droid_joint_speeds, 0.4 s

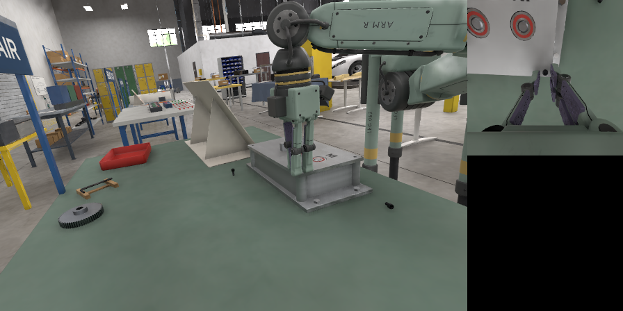R joints -50 104 75 108 71 99 138, 672 -49 954, 0 0 -100, 33 94 0, 19. Torso joints 615. Base. Camera 1068 248 1139, -60 -74 -30, -75 65 -12

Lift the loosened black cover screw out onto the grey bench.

[0.00, -0.04, -0.03, 0.02, 0.03, 0.02, 0.56, 1.00, -0.001, 0.000, 0.000, 0.000]
